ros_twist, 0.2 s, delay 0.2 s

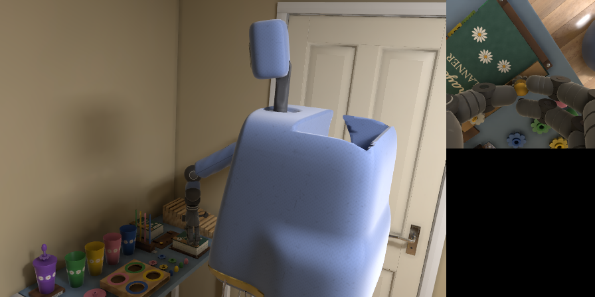R 647 -464 65, -1 1 -100, -76 64 1, 4, tips 0 -16 158, 15 15 160, -15 5 158. Base. Camera -346 992 1034, 48 -84 -26, -86 -51 6

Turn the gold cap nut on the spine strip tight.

twist: {linear: {x: 0.007, y: -0.014, z: 0.005}, angular: {x: -0.04, y: 0.02, z: -1.87}}
gripper: {position: 0.000}
thumb: {thumb_x: 0.000, thumb_y: 0.000, thumb_z: 0.000}
index: {index_x: 0.000, index_y: 0.000, index_z: 0.000}
middle: {middle_x: 0.000, middle_y: 0.000, middle_z: 0.000}
cmd_vel: {linear: {x: 0.000, y: 0.000}, angular: {z: 0.00}}
